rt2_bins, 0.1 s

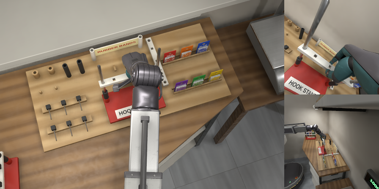R 715 -254 201, -1 0 -100, 100 -9 -1, 1, tips 15 32 122, 15 65 123, 7 33 70, -8 29 64, -17 31 56. Camera 230 -79 1324, 33 -15 -93, -39 -92 1

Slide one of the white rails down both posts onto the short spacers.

0 128 128 117 128 128 128 255 128 128 128 128 128 128 128 128 128 128 128 128 128 128 128
